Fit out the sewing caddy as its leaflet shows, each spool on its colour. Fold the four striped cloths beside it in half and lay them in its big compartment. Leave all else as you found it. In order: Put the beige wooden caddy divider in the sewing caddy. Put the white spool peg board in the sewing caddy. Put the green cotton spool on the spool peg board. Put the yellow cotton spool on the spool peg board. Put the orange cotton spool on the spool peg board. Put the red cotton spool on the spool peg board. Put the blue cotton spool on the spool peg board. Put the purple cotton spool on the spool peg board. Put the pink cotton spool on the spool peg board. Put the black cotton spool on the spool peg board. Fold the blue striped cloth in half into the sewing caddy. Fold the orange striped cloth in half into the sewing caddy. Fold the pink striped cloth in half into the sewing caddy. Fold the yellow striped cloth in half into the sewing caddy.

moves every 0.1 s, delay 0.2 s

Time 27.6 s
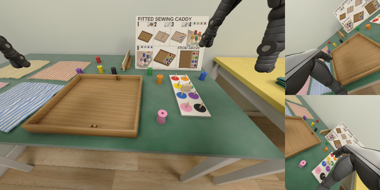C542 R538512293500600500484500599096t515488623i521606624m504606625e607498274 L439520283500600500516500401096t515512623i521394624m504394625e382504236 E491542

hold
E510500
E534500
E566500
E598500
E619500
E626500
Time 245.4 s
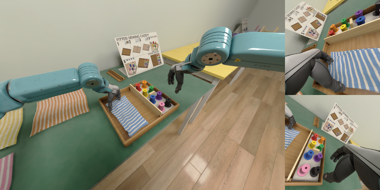C542 R537567340500600500482500598051t515514625i521580625m504581625e606519280 L463595338497599485480484403080t515501625i521406626m504406625e396544284 E500542

L504501503
L506500504
L506500504
L504500503
hold
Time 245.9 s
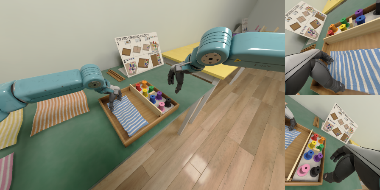C542 R537567340500600500482500598051t515514625i521580625m504581625e606519280 L465596339497599485480484403080t515501625i521406626m504406625e398545285 E500542

hold
hold
L500500501
L501499502
L503499503
L504499503
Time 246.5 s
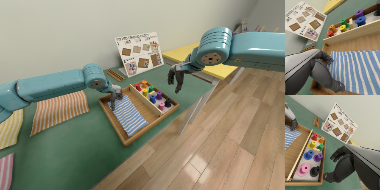C542 R537567340500600500482500598051t515514625i521580625m504581625e606519280 L465596340497599485480484403080t515501625i521406626m504406625e399545286 E500542

L504500503
L504500503
hold
hold
L500500500
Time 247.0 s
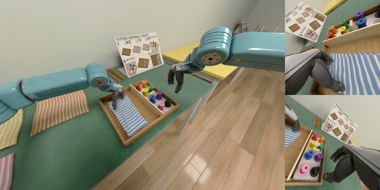C542 R537567340500600500482500598051t515514625i521580625m504581625e606519280 L467596342497599485480484403080t515501625i521406626m504406625e401545287 E500542

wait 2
L500497500
L500494500
L503491502500500501500
L505492504500500503500
L508495506501500505500e514491508
L511499507502500506500
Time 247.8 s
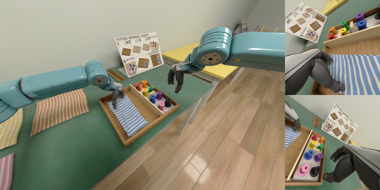C542 R537567340500600500482500598051t515514625i521580625m504581625e606519280 L468593342496599485480484403080t515501625i521406626m504406625e403543288 E500542

L512500509502500506500
L511501508501500506500
L508503506501500505500
L505506504501500503500
L502507502
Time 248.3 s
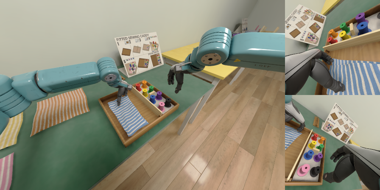C542 R537567340500600500482500598051t515514625i521580625m504581625e606519280 L473593346485598487482484403080t515501625i521406626m504406625e412541293 E500542

L501506500
L500505500
L499504500
L498503499
L497501498
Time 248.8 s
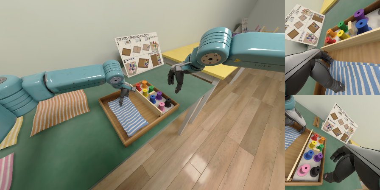C542 R537567340500600500482500598051t515514625i521580625m504581625e606519280 L474596347484598487482485403080t515501625i521406626m504406625e413542293 E500542

L496500497
L495500497
L494500496
L494500496
L495500497
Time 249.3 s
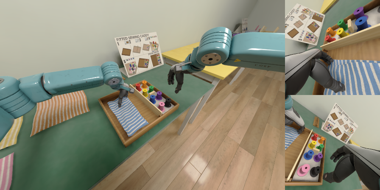C542 R537567340500600500482500598051t515514625i521580625m504581625e606519280 L472597346484598488482485403080t515501625i521406626m504406625e410543292 E500542

L497499498
L499496500
L500492500
L500487500
L500483500
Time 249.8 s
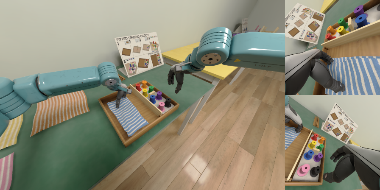C542 R537567340500600500482500598051t515514625i521580625m504581625e606519280 L470596345484598487482485403080t515501625i521406626m504406625e409542291 E500542

L500482500
L500484500
L500490500
hold
hold
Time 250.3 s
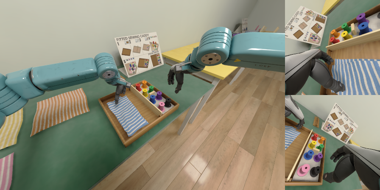C542 R537567340500600500482500598051t515514625i521580625m504581625e606519280 L470587345484598488482485403080t515501625i521406626m504406625e409538292 E500542

hold
R497501508 L500492503t500496500i500504500m500505500e502492501
R495503517500502500500 L500483507t500490500i500509500m500511500
R492506526500503500500e483499512 L500475513t500490500i500510500m500512500
R491507531501503500500 L500472518501500499500t500490500i500510500m500506500
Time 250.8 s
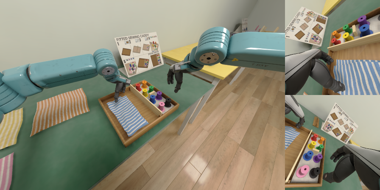C542 R536567343500600500483500599051t515514625i521580625m504581625e604519282 L470583346484598487482485403072t515497625i521410626m504410625e410536292 E500542

R490507534501503500500 L503478526502499498500t500498500i500503500m500505500
R490508534501504500500 L505489533503499496500t500498500i500504500
R490508535501504500500 L506498537504499495500t500502500i500499500m500501500
R489507534501503500500 L506500538505498495500t500496499i500504499m500501499
R490507534501503500500 L507501537506498495500t500499500i500501500m500501500
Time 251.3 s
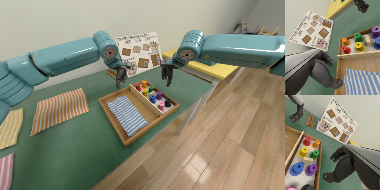C542 R531571361500600500489500599051t515514625i521580625m504581625e591521290 L472575361489599491483489402056t515490625i521419626m504419626e417533294 E500542

R490507534501504500500 L507502537506498495500t500497500i500503500m500502500
R490506531 L506501534505499495500i500499500m500501500
R492505527501503500500 L505501529504499496500
R494504521 L504501523503499497500m500499500
R495503515 L504501517503499498500
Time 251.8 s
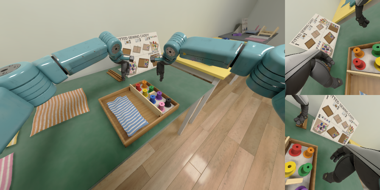C542 R526575377500600500495500600051t515514625i521580625m504581625e574526297 L475575379498600498486498401052t515487625i521420625m504420625e430536298 E500542

R497502508501501500500 L502500509
L501500503501500499500
R501500500
hold
hold
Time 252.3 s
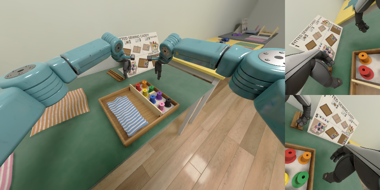C542 R525576381500600501497499600051t515514625i521580625m504581625e569528298 L476575384500600501486501401053t515487625i521419625m504419625e434536298 E500542

Lt500513500i501506501m499506501
Lt502509501i502505501m499505502
Lt502509501i502505501m499505502
Lt501507500i501505501m500505501
Lt500508500i500505501m500507501
Lt499509499i499505501m500507500
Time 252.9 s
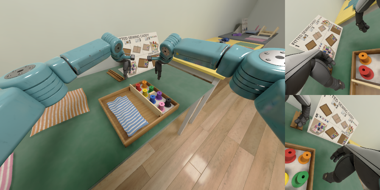C542 R525576381500600501497499600051t515514625i521580625m504581625e569528298 L476575384500600501486501401058t517498626i523425627m503425627e434536298 E500542

Lt499510498i499507500m500508499
Lt499508498i499508499m501509498
Lt499506498i499509498m501508498
Li499509498m501507498
Li500506499m500504499
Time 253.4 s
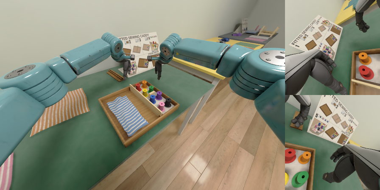C542 R525576381500600501497499600051t515514625i521580625m504581625e569528298 L476575384500600501486501401060t515511623i521436626m504438626e434536298 E500542

hold
hold
Rt501487500i501494501m500494501
Rt502491501i502495501m500495502
Rt502491501i501495501m500495502
Rt501493501i500495501m500495502
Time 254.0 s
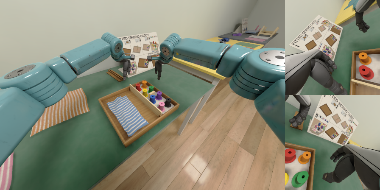C542 R525576381500600501497499600054t515509625i521578626m504578626e569528298 L476575384500600501486501401056t515512623i521442625m504441625e434536298 E500542

Rt500492500i500495501m500493500
Rt499490498i500494500m500492499
Rt499488497i500492499m500491498
Ri499492499m500492499
Ri499493499m500493499
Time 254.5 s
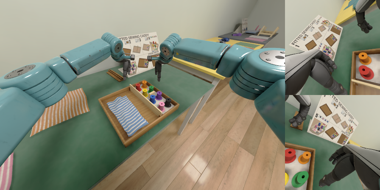C542 R525576381500600501497499600058t516496625i522570627m504569627e569528298 L476575384500600501486501401056t515512623i521442625m504441625e434536298 E500542

Ri499493499m500494499
hold
hold
hold
Ri500499500 B500500503
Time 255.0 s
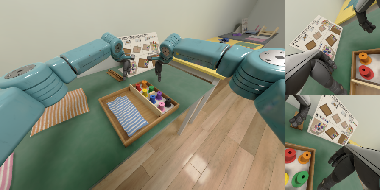C542 R525576381500600501497499600056t516488623i521559625m504559625e569528298 L476575384500600501486501401056t515512623i521442625m504441625e434536298 E500542

B500500512
B501500524
B501500537
B501501548
B501501557
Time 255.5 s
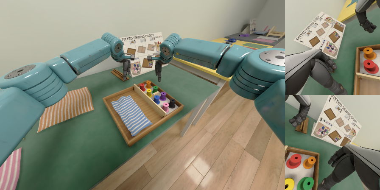C542 R525576381500600501497499600056t515487623i521558625m504559625e569528298 L476575384500600501486501401056t515512623i521442625m504441625e434536298 E500542

B502501564
B502500569
B501500572
B501501574
B502501573
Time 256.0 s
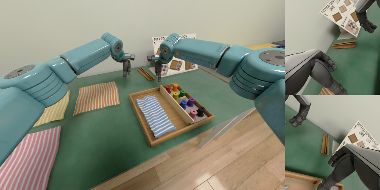C542 R525576381500600501497499600056t515488623i521558625m504559625e569528298 L476576384500600501486501401056t515512623i521442625m504441625e434536298 E500542

B502501569
B502501563
B501500555
B501500546
B501500535
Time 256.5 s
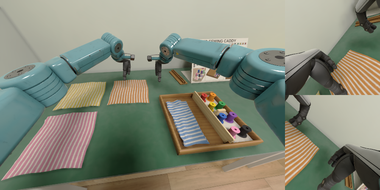C542 R525576381501600501497499600056t515488623i521558625m504559625e569528298 L476576384501600501486501401056t515512623i521442625m504441625e434536298 E500542

B501500524
B500500511
hold
hold
hold
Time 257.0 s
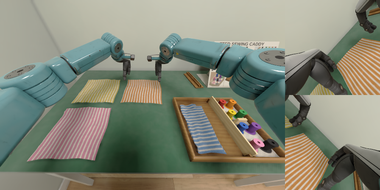C542 R525576381500600501497499600056t515488623i521558625m504559625e569528298 L476575384500600501486501401056t515512623i521442625m504441625e434536298 E500542

hold
hold
hold
R500506500 L500506500
R501513501501501500500 L501513501
R501520501 L501521502501500500500
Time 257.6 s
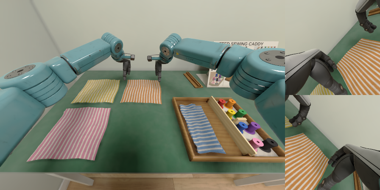C542 R525576382500600501497499600056t515488623i521558625m504559625e569528298 L476576384500600501486501401056t515512623i521442625m504441625e434537298 E500542

R501524501502501500500 L501525502
R501526501502502500500 L500527501502500500500
R501527501502502500500 L501527501
R501527501 L501527502
R501526500501501500500 L502525501501499500500
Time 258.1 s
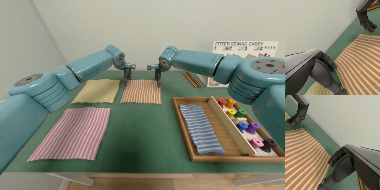C542 R526587382500600504500496600056t515488623i521558625m504559625e571533298 L477588385500600503486503401056t515512623i521442625m504442625e433542298 E500542

R501520500 L501520500
R500514500 L500514500
R500509500 L499510500
R500507500 L500508500
R500506500 L500506501
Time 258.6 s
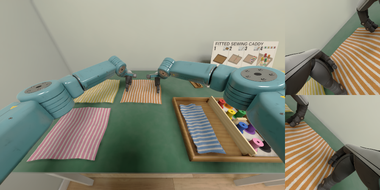C542 R526599382500600505501495600056t515488623i521558625m504559625e570539299 L477599385500600504487504401056t515512623i521442625m504442625e434549298 E500542

R500505500 L500505500
R500504500 L500504500
R500503500 L500503500
R500503500 L500502500
R500503500 L500502500
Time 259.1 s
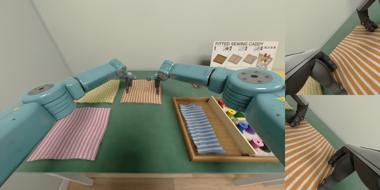C542 R526601382500600505501495600056t515487623i521558625m504559625e570540299 L477601385500600504487504401056t515512623i521442625m504442625e435550298 E500542

hold
hold
R500504500
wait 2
Lt499489502
Lt498485502
hold
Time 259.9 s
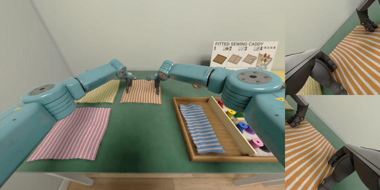C542 R526601383500600505501495600056t515488623i521558625m504559625e570540299 L477601385500600504487504401055t515512623i521442625m504441625e435551298 E500542

Lt500486501
Lt501485501
Lt501484501
Lt502484500
hold
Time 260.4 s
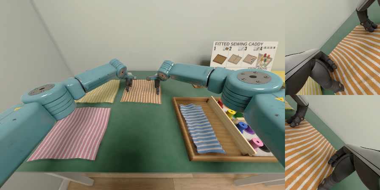C542 R526601383500600505501495600056t515488623i521558625m504559625e570541299 L477601385500600503487503401042t514498625i521442625m504442625e435550298 E500542

hold
Lt501491500
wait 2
Rt499508501
Rt498513502
Rt498514502
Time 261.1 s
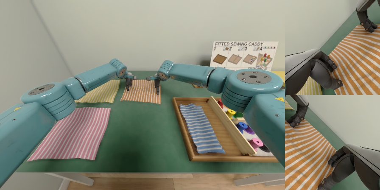C542 R526601383500600505501495600055t515488623i521558625m504559625e570541299 L477601385500600503487503401034t514491625i521442625m504442625e435550298 E500542

R501504501t500516502
Rt501517502
Rt501518501
Rt502518501
Rt502518501
Rt502517500
